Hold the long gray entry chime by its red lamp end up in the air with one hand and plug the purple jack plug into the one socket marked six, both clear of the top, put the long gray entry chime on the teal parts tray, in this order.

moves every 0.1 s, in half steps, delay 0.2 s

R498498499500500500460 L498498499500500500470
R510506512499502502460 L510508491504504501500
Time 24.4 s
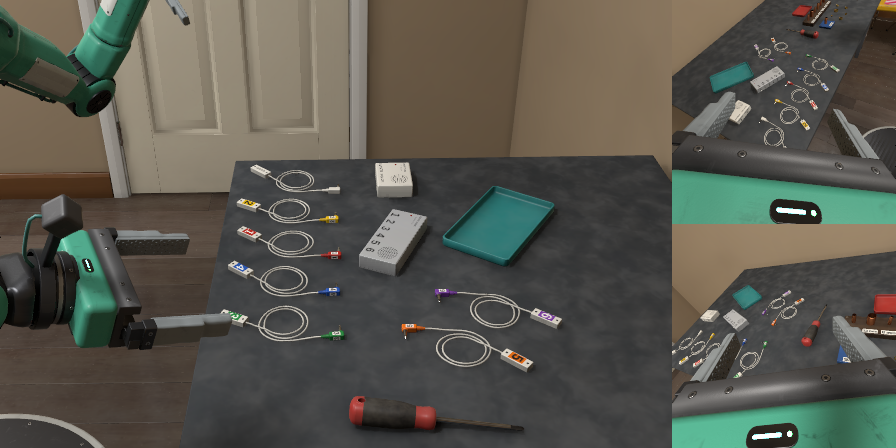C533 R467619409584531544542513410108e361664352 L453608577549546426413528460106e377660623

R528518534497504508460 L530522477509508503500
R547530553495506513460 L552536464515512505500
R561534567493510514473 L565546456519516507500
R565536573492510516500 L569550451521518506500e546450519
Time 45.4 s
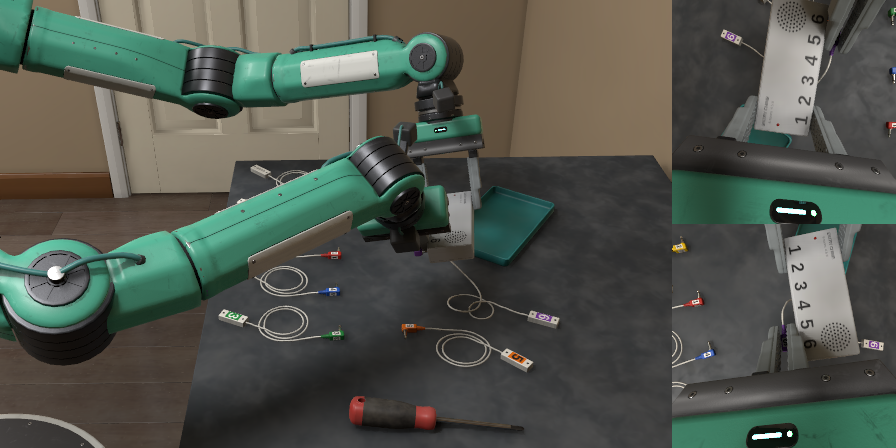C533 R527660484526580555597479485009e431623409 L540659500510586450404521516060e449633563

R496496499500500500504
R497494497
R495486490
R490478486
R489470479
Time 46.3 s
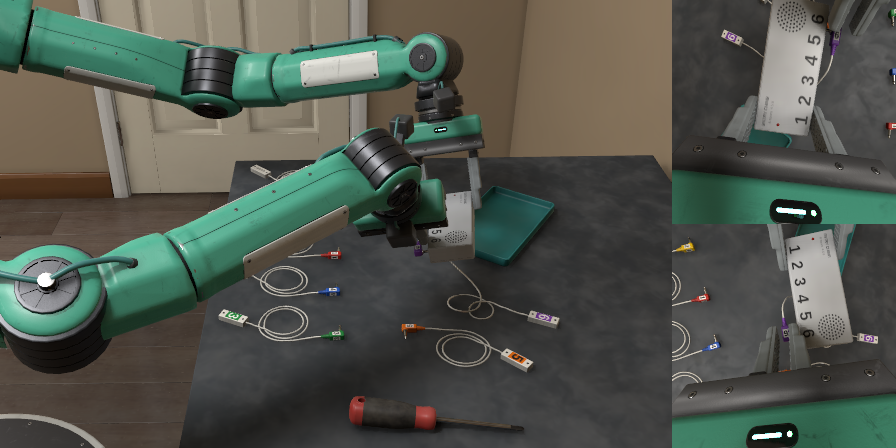C533 R525655480526580555597479485013e431621403 L539659500510586450404521517060e449633563

hold
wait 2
R496500499
hold
hold
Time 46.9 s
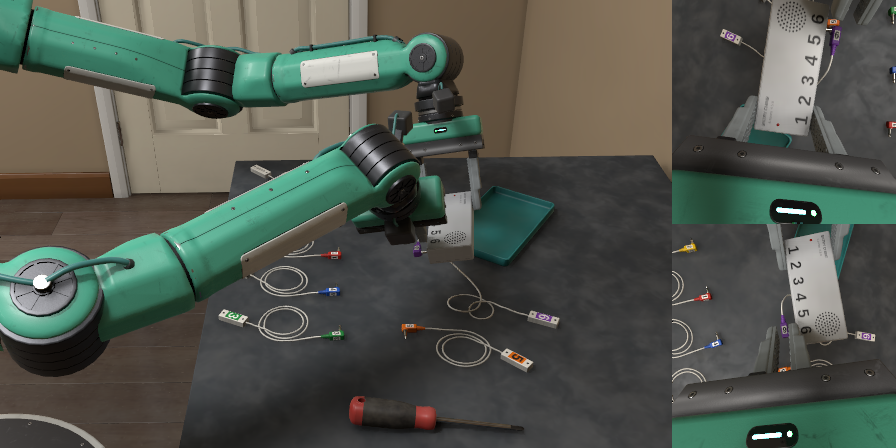C533 R525655480526580555597479485013e431621403 L539659500510586450404521517060e449633563

hold
R503494491500500500540
R511492483502500501540
R516492478502500501540
R516492478500498500540
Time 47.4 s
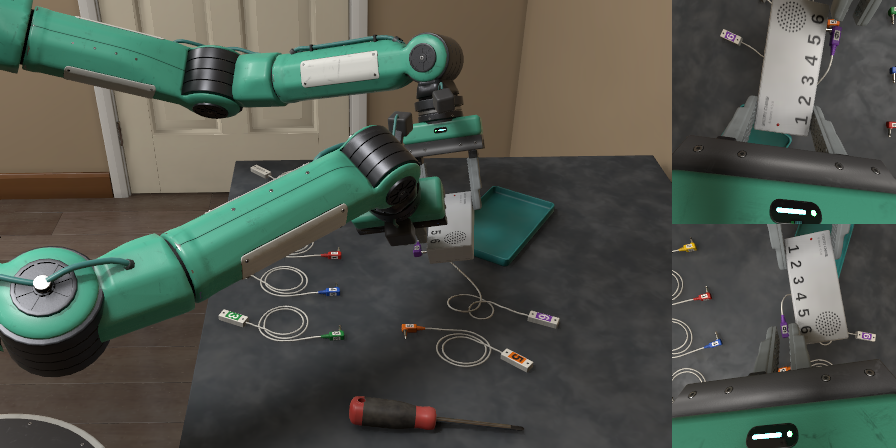C533 R526654479525580555597479485032e431621403 L539659500510586450404521517060e449633563

R516490480498498499530
R516490480
R516492480500500500500
R515496482
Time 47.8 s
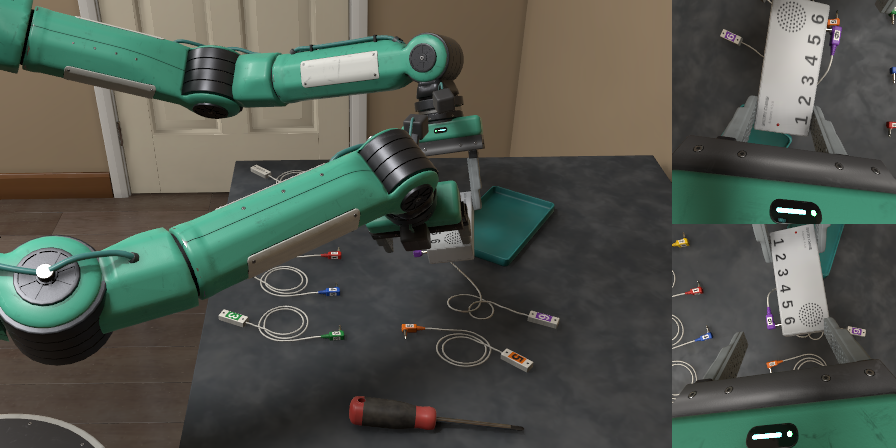C533 R530653475525580555597480486091e432618406 L540659500510586450404521517060e449633563

R510506495
R507518511
R506526519
R506528519
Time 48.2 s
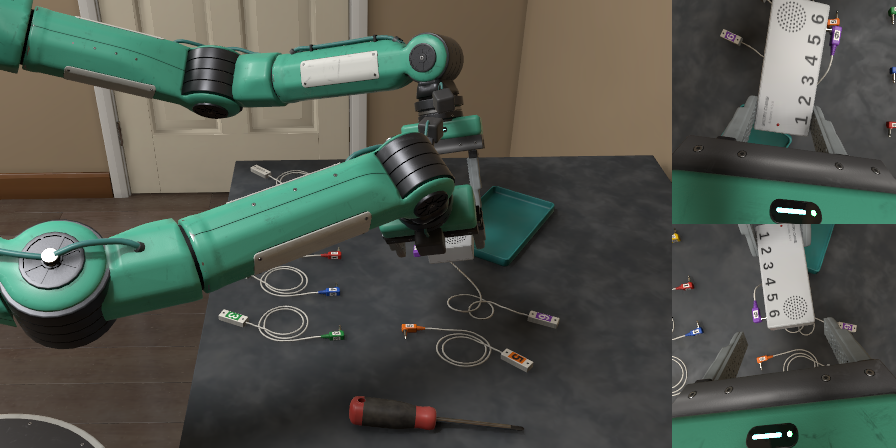C533 R533654473524580556597480486091e433617410 L539659500510586450404521517060e449633563

R504524518
R502520513
R499512508
hold
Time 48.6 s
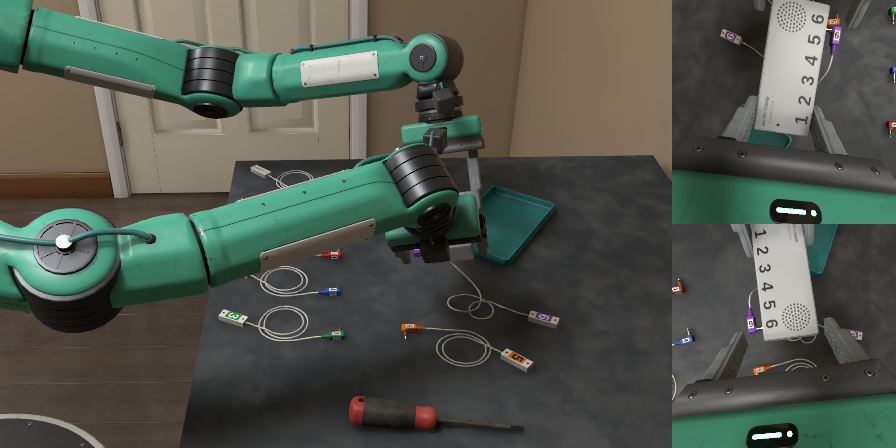C533 R535660478524580555597480486091e433618416 L540659500510586450404521517060e449633563

hold
hold
hold
R496496499500500500460
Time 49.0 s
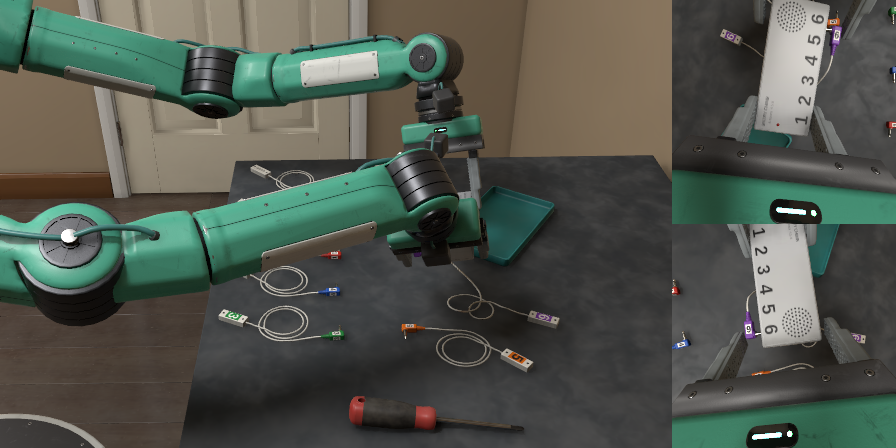C533 R535661478524580555597480486091e433618417 L539659500510586450404521517060e449633563

R498496499500500500460
R499494497500500500460
R498496499500498500460
R497496497500498500460
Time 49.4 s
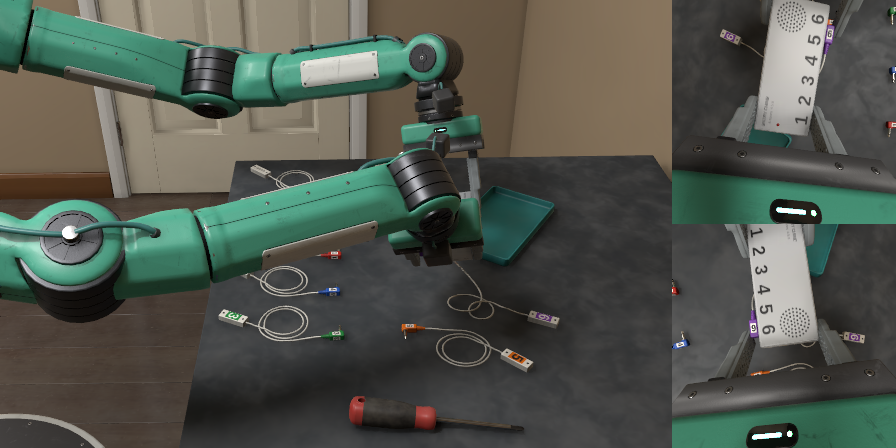C533 R536661478524580555597480486072e433617419 L539659500510586450404520517060e449633563

R497496497500500500460
hold
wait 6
R496496499500500500516
hold
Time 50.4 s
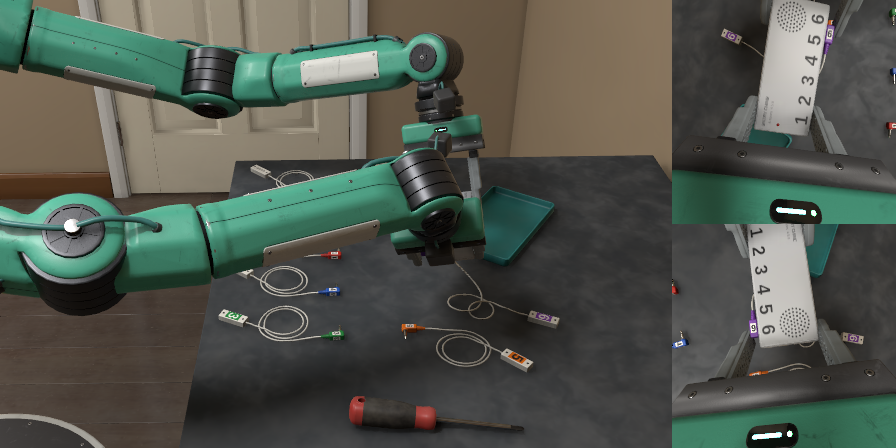C533 R536661478524580555597480487072e434617420 L540659500510586450403521516060e449633563

hold
hold
hold
R490488492
R487476484
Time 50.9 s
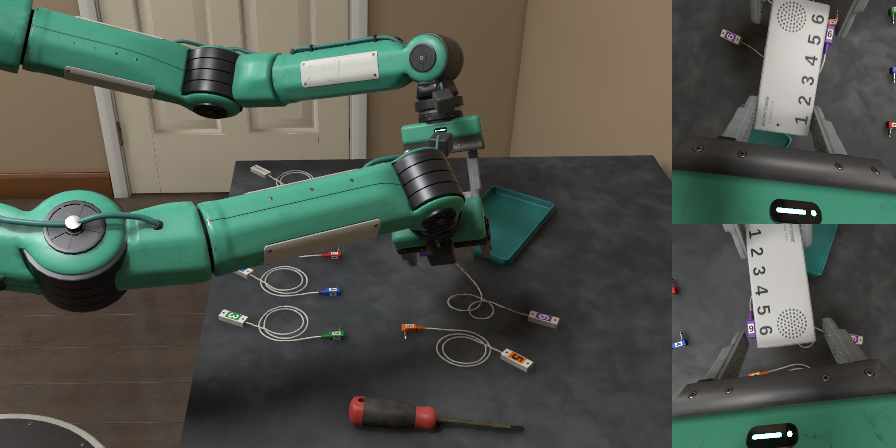C533 R537661478524580555597480487088e434616421 L539659500510586450404521517060e449633563

R479458471
R470444466
R459434468 L498494499501504496500
R447428476 L499492497505510493500
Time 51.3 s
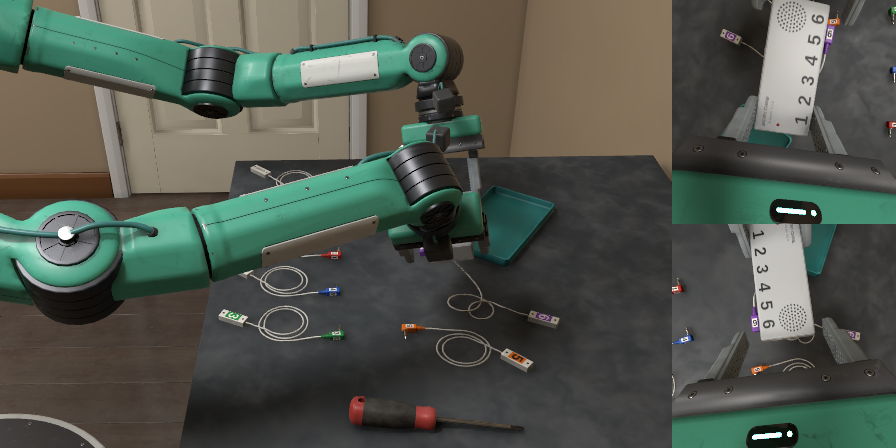C533 R533654473524580555597480487088e433616410 L540659500510586450404521517060e449633563

R444434484502500501500 L501490498507518488500
R449444488 L503488499510524484500
R466462494e493502478 L504488499511528481500
R484482498 L505486498513530481500
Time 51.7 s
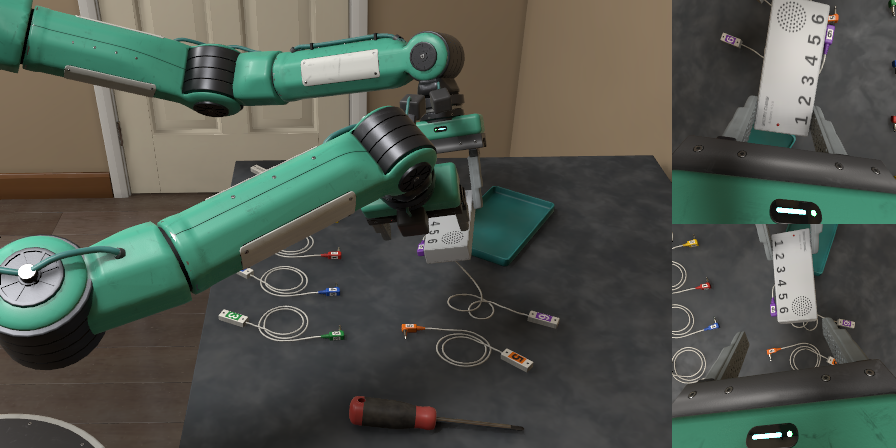C533 R524642470525580555597480486088e430615395 L540658500511587453407526527060e450632562

L504486499513532481500
L505486498513532481500
L505486498513532481500
L505484498513532481500
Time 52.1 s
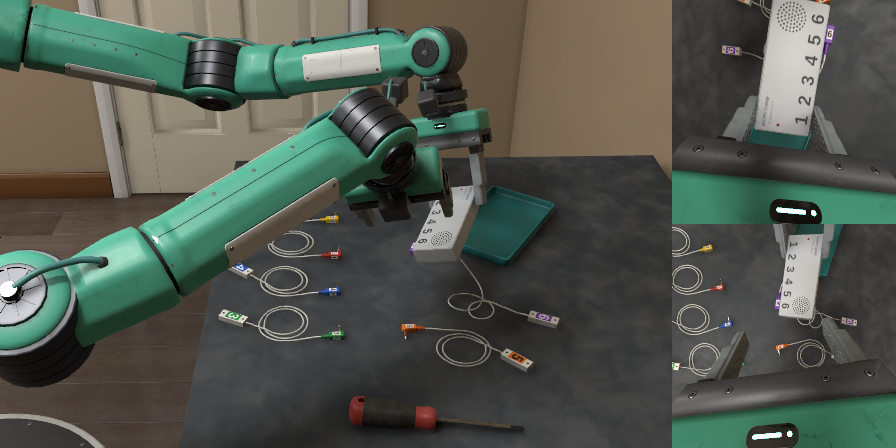C533 R522639469524580555597480487088e429615394 L542656500513590459422535551060e451628561

L504486499514532484500
L504488501514532484500
L504488499514532484500
L504488501514532484500
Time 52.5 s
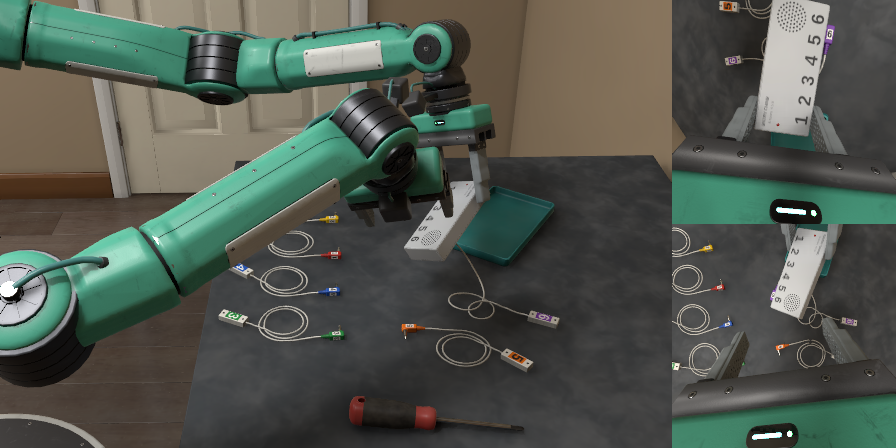C533 R522639469524580556597480487088e429615394 L544654500516592465441537571060e452625560

L503488499516532487500
L502488501516532487500
L504488499516532487500
L504492501516534487500
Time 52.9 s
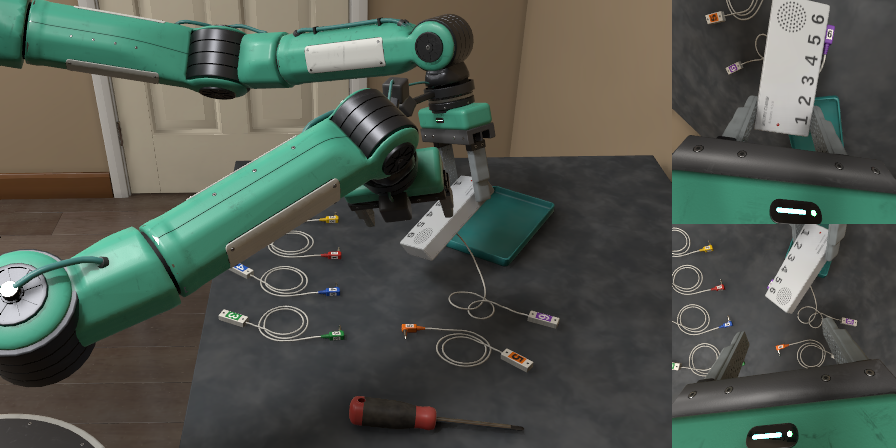C533 R522639469524580556597480487088e429615394 L545652500518594471463534587060e453622558

L502490501515534488500
L502490501517534489500
L502492501517532489500
L502494501517534489500
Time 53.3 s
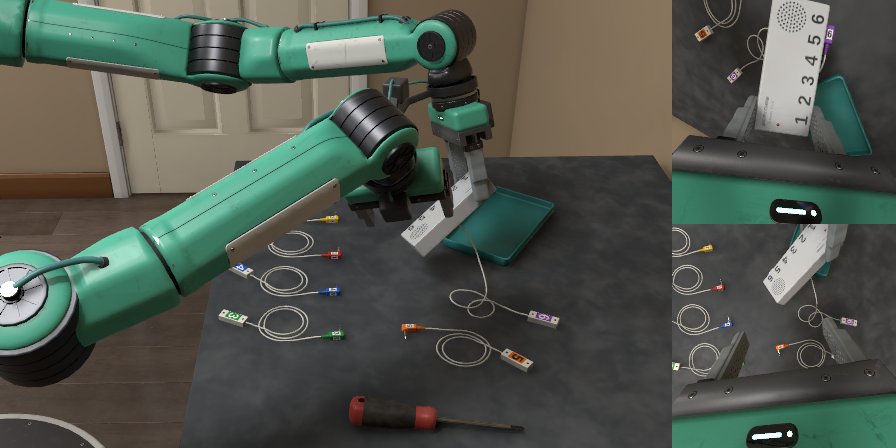C533 R522639469524580556597480487088e429615394 L546651500520595476486527595060e454619557

L501494503516534491500
L503492503516534491500e505478487
L501494503518534492500
L501496504518534492500
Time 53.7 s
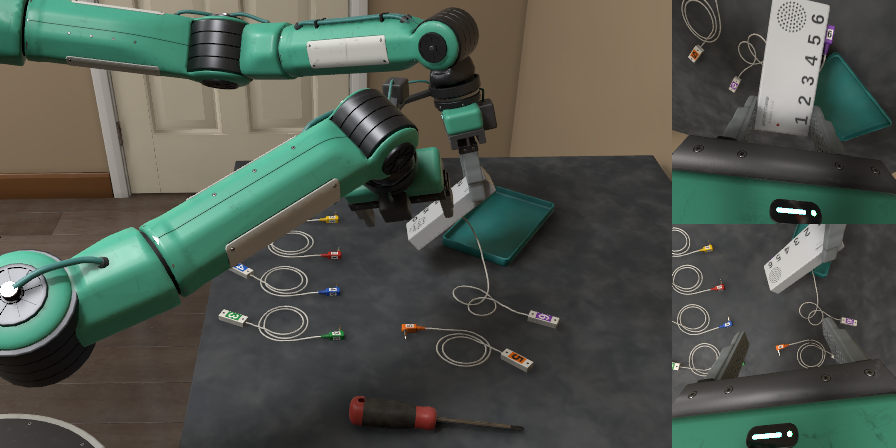C533 R522639469524580556597480487088e429615394 L547650500521596482511516598060e455617556

L501496503518534492500
L503496503517532494500
L501496503517534494500
L499500504517534494500
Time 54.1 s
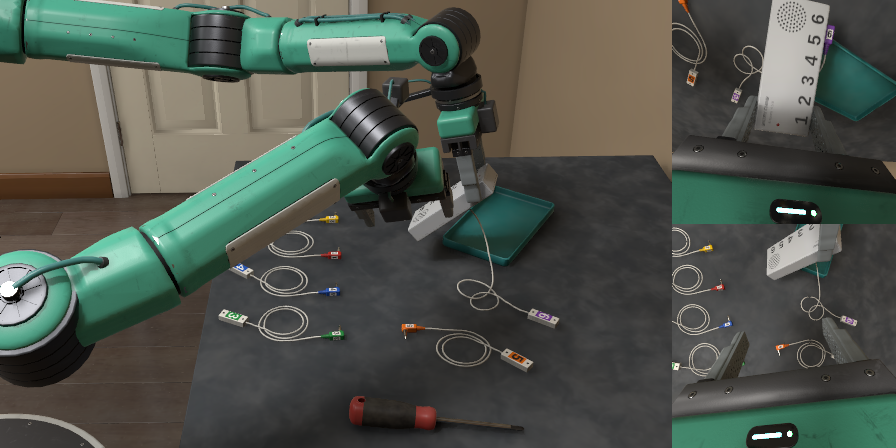C533 R522639469524580556597480487088e429615394 L549650501524597489539501592060e455614555

L500500506519534494500
L500500506518534496500
L499500504518534496500
L499502504518534496500
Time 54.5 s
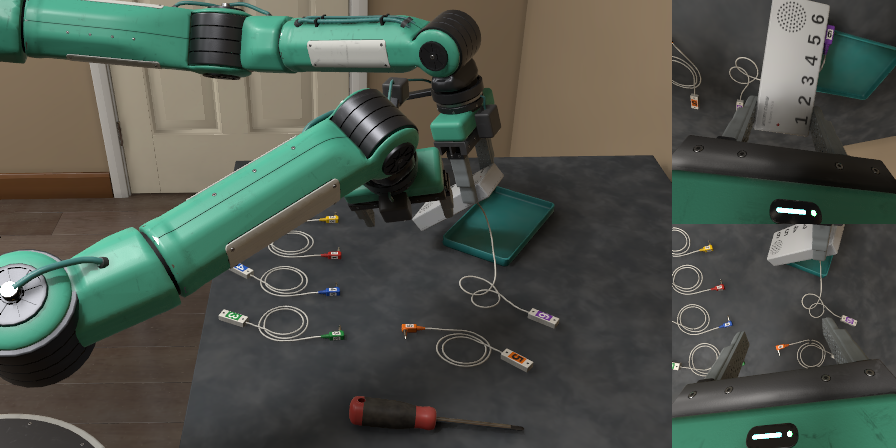C533 R522639469524580556597480487088e429615394 L549651503526597495560488579060e456613554

L501502504520534497500
L500502506520534499500
L498502506520534499500
L497504508520532499500
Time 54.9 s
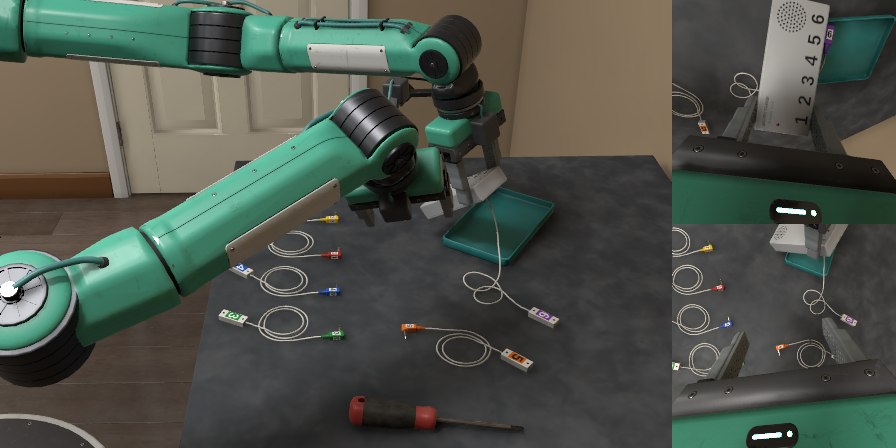C533 R522639469524580556597480487088e429615394 L550652503527596501575478562060e456612553

L497506508520532499500
L499506508520534499500
L499506508519534501500
L497506508521534501500e503492486
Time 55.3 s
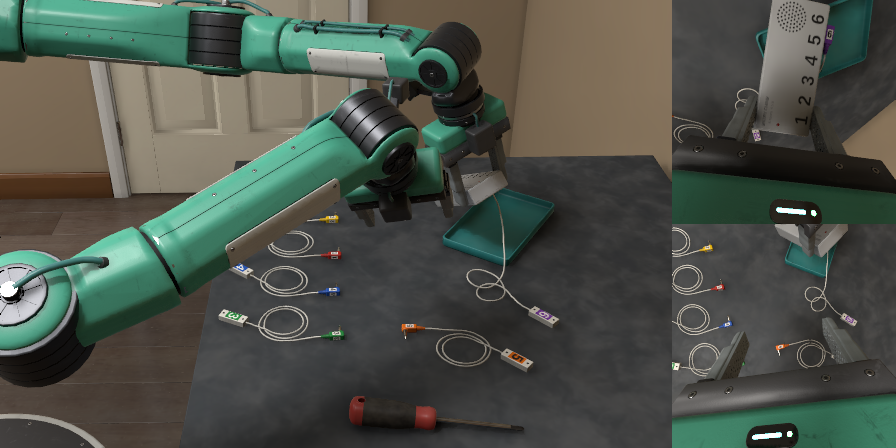C533 R522639469524580556597480487088e429615394 L550653505529595507587471539060e456612553

L497508508521534501500e502492488
L497508509521532501500
L497508509520532503500
L497510508522534504500
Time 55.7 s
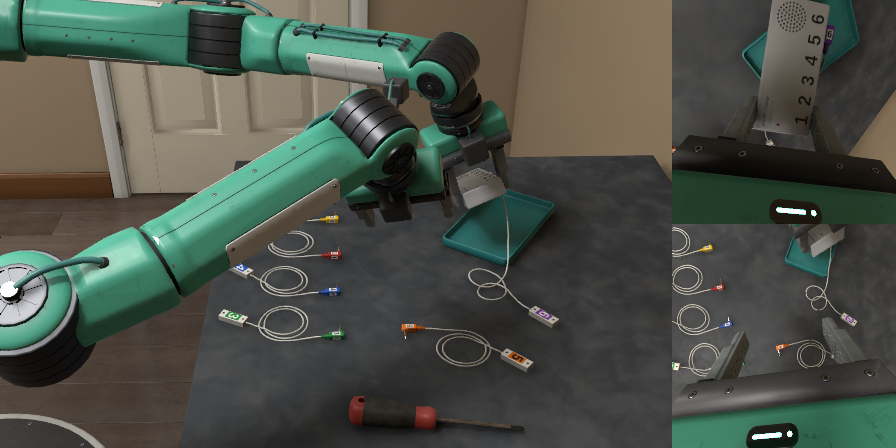C533 R522639469524580556597480487088e429615394 L551656507531594514594468508060e456611553

L497510508522532504500
L497510508521532506500
L497510509521532506500
L497508509521532506500
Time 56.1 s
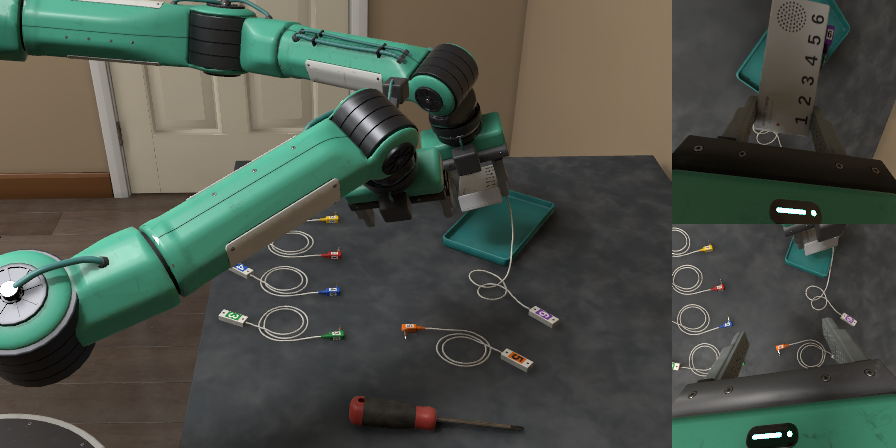C533 R522639469524580556597480487088e429615394 L551658508532593520594471484060e456611552

L497510509521532506500
L497510509521532506500
L497512509521532508500
L498512510521532508500
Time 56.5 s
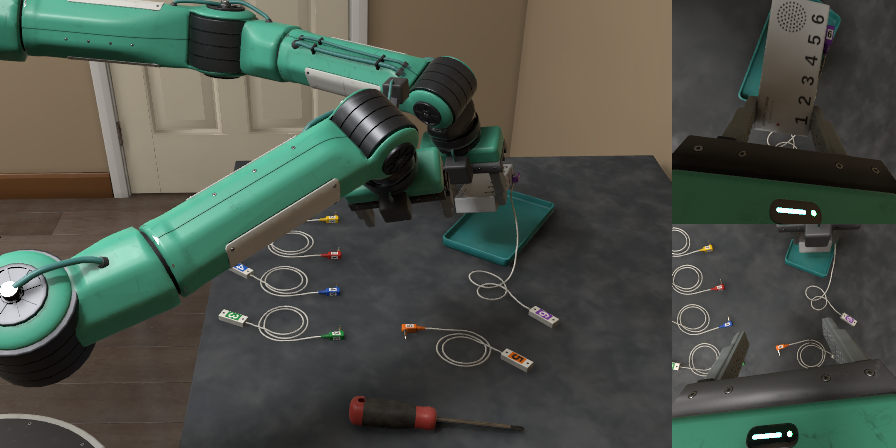C533 R522639469524580556597480487088e429615394 L551661511533590527588481456060e456612551

L502520511519526507500
L509534516516520504500
L513540516510512502500
L516540514
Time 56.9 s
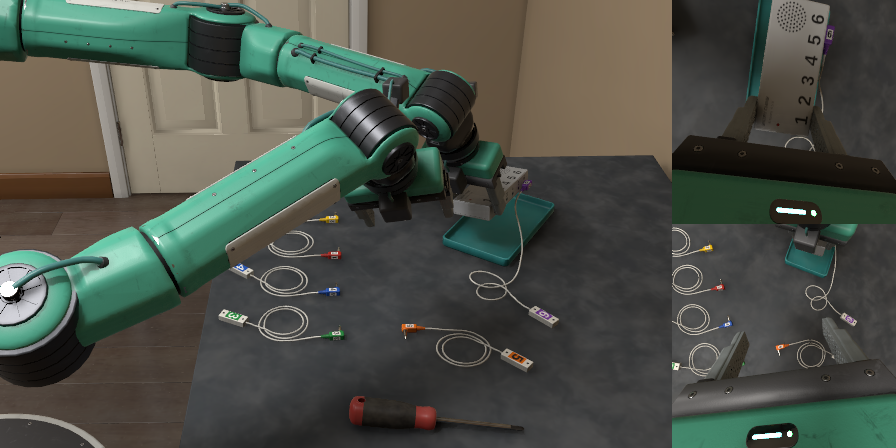C533 R522639469524580556597480487088e429615394 L552667513534589532578492438060e456613549

L511526510
L502510505
hold
hold
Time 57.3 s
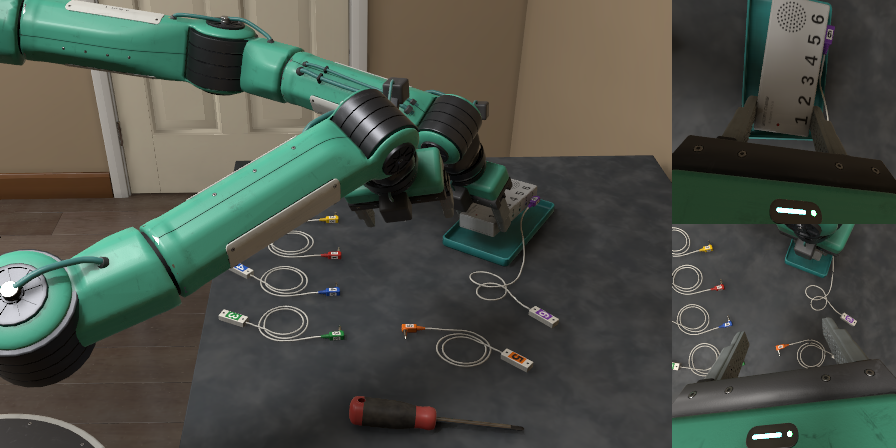C533 R522639469524580556597480487088e429615394 L555673515535588532577493436060e455616546

L496496501500500500500
hold
hold
hold
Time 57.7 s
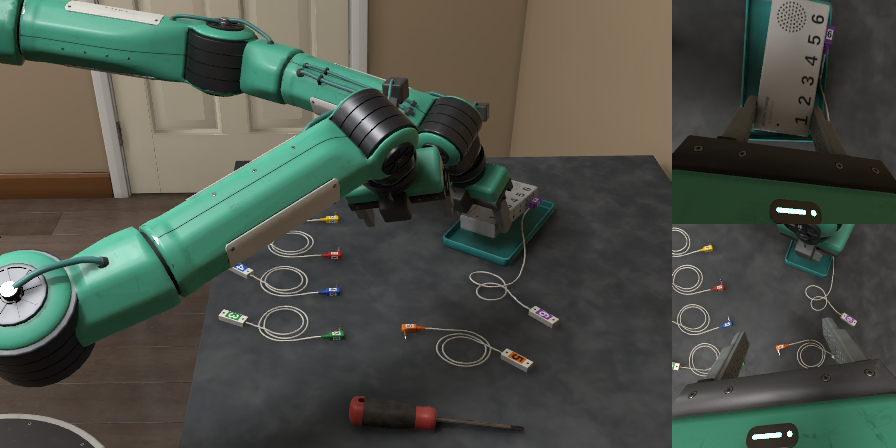C533 R522639469524580556597480487088e429615394 L555673515534588532577493436060e455616546

R497496501
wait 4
L496500499500498500500
L496506499502496501500
L497508497502496501500
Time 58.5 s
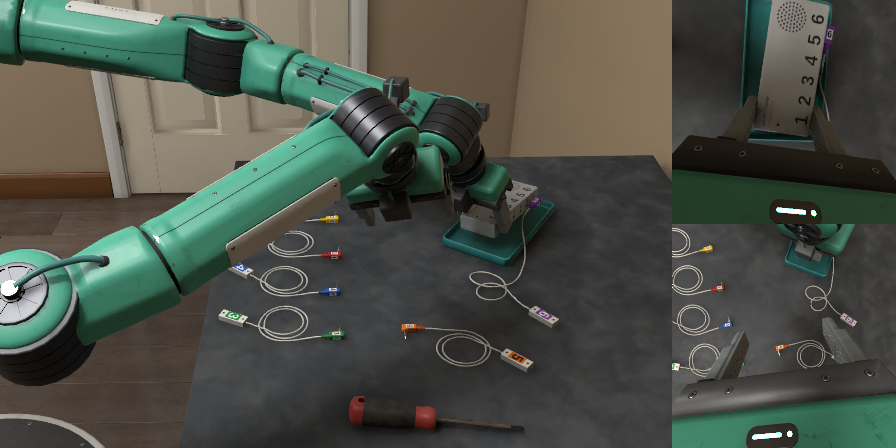C533 R522639469524580556597480487088e429615394 L555674515534588532577494437060e455616545

L499506497502496501500
L498506499502496501500
L496506499503496499500
L494508498
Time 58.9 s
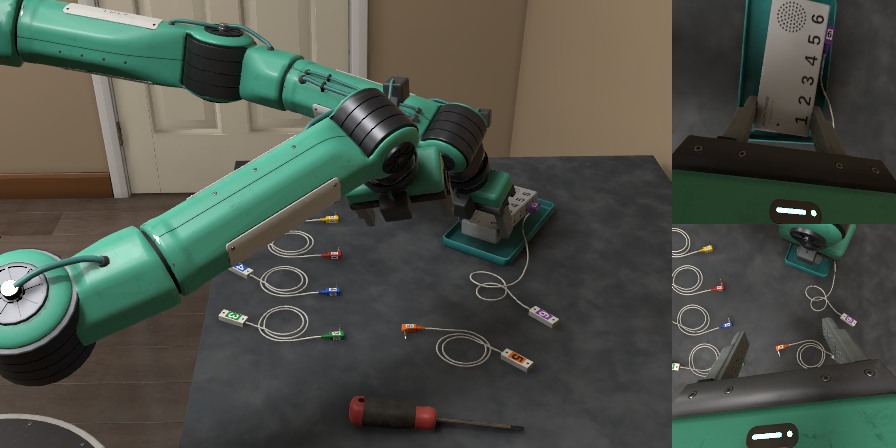C533 R522639469524580556597480487088e429615394 L556676515532588534579495439060e455616539

L496506501
L495506502
L496506501
L494508500
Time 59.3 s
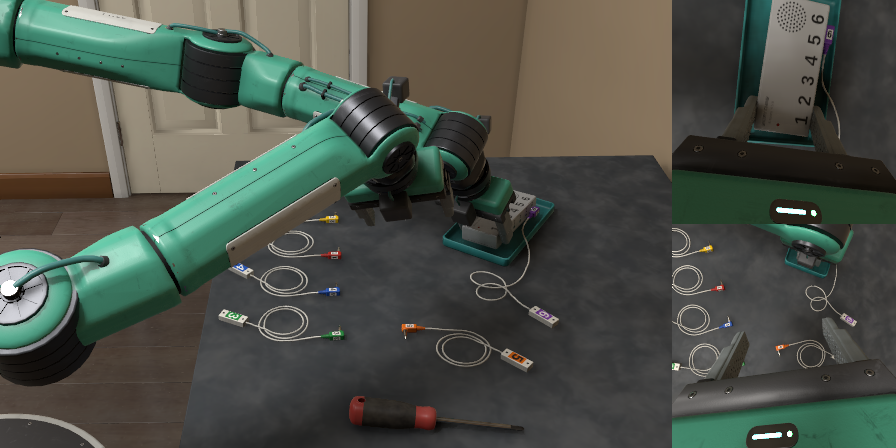C533 R522639469524580556597480487088e429615394 L556678515532588535579495440060e455617538

L494506500500500500500
L494496500
hold
hold
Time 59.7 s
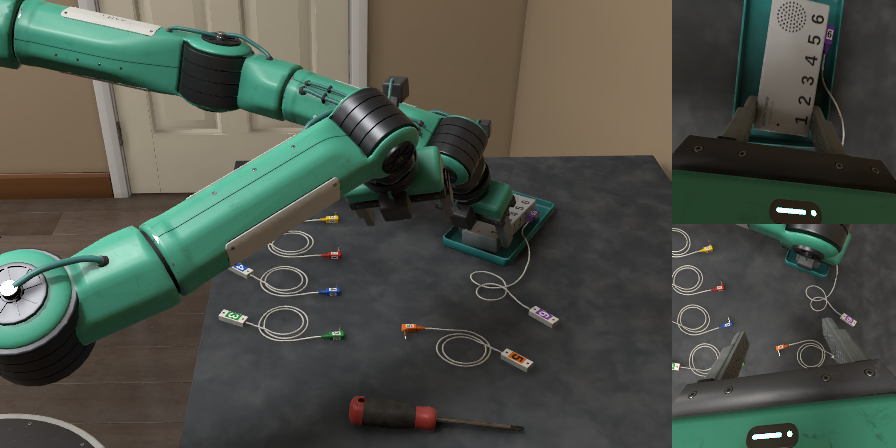C533 R522638469524580556597480487088e429615394 L556679514532588535580496440060e454618536

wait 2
L495496502
L495496502501500498510
L495496502500500500507
hold
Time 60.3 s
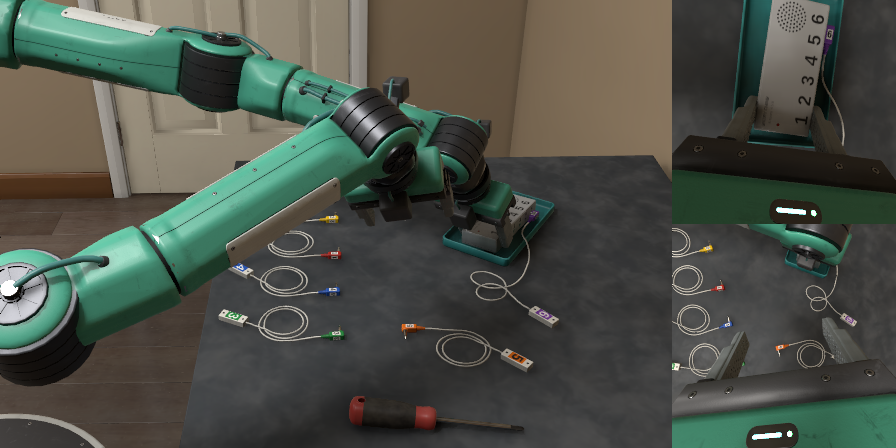C533 R522639469524580556597480487088e429615394 L556679514532588535580495440070e455618537

hold
hold
L494482500
L493460502
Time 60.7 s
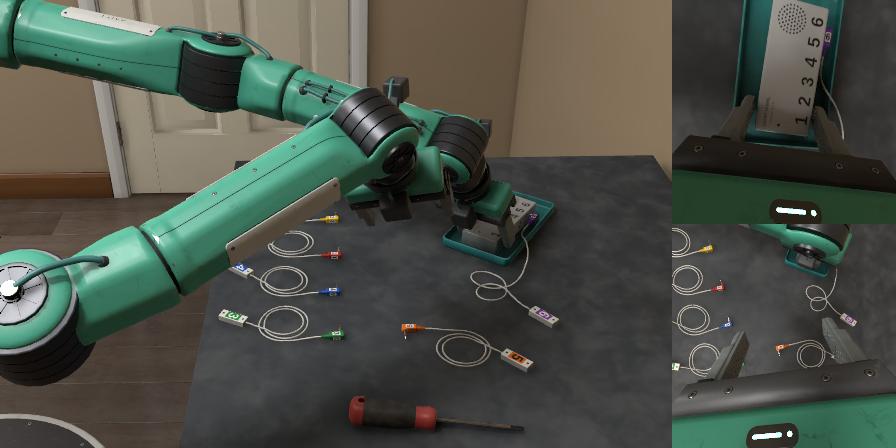C533 R522639469524580556597480487088e429615394 L556679514531588535580495440067e454618536

L482436502
L464422504
L445418510
L432420511
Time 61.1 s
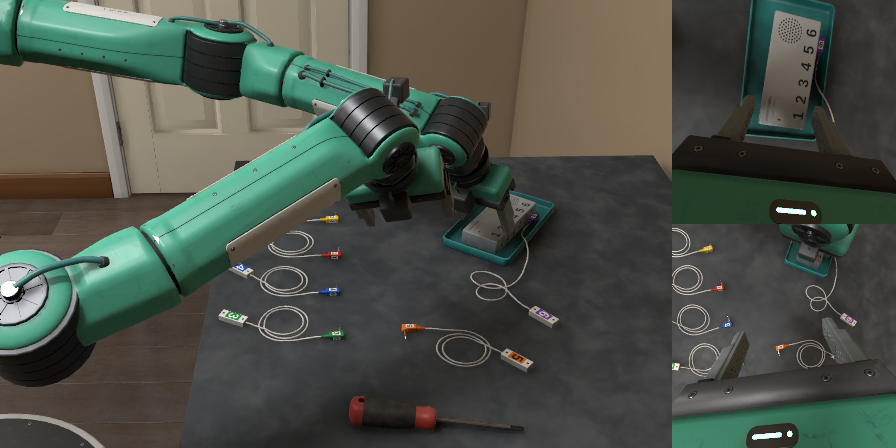C533 R522639469524580556597480487088e429615394 L552666515532588535579495439067e456614546

L432432511
L440442508499498502500e493480555
L460462505
L480482501
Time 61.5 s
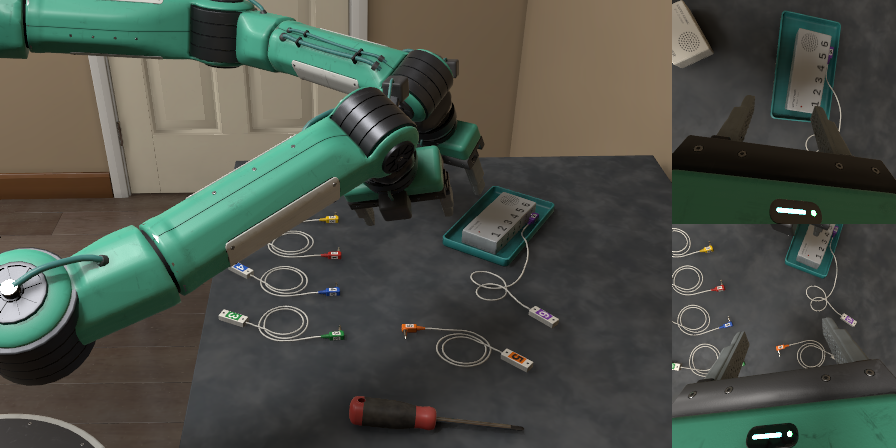C533 R522638469524580556597480487088e429615394 L541654517532588535579495440067e455610564

L494498500499500502500
L498498499
hold
hold
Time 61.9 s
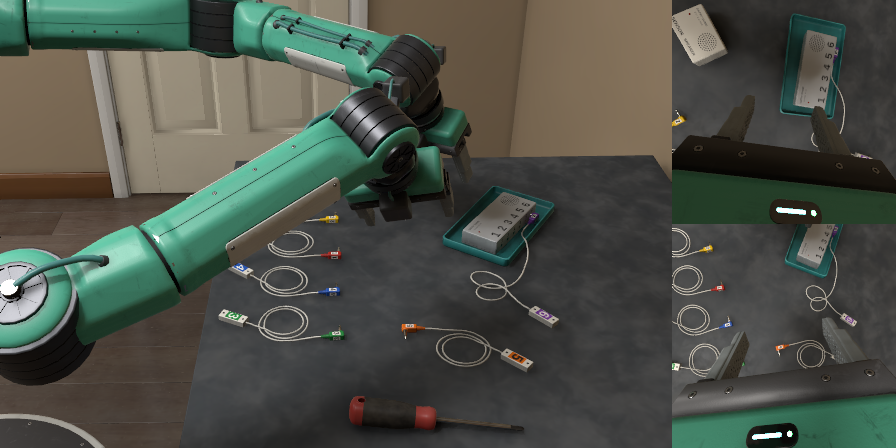C533 R522639469524580556597480487088e429615394 L539652518532588535580495440067e454609566

L496498499
hold
hold
hold
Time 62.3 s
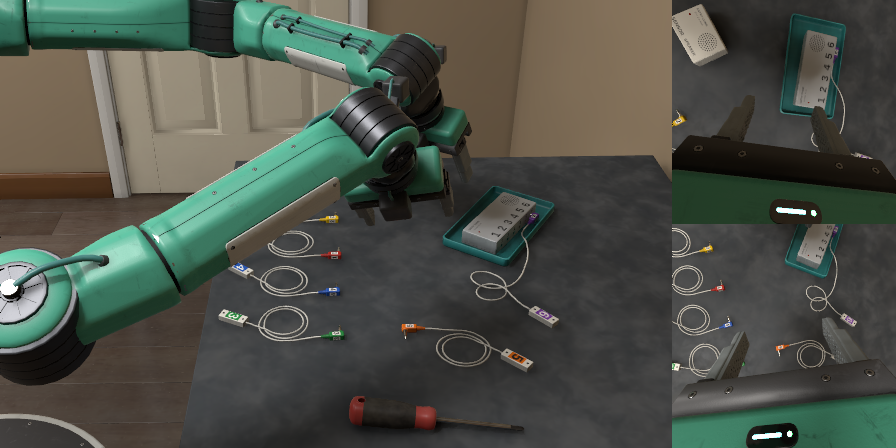C533 R522639469524580556597480487088e429615394 L538652518532588535580495440067e454609566

hold
hold
hold
hold
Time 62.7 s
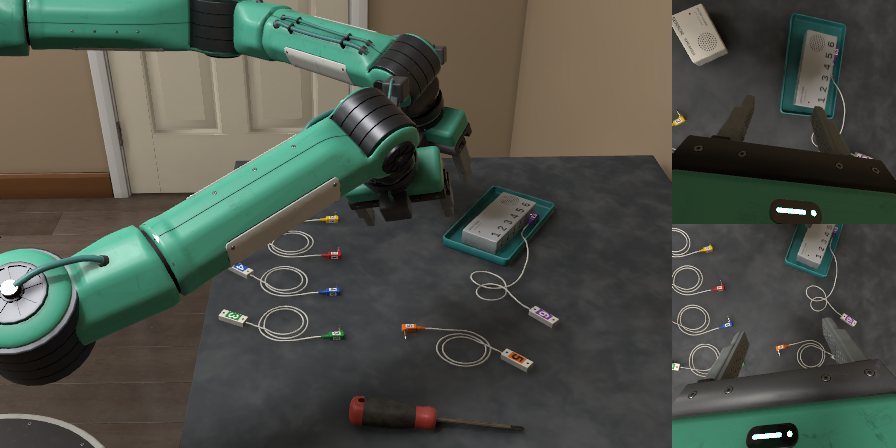C533 R522639469524580556597480487088e429615394 L538652518532588535580495440067e454609566

done
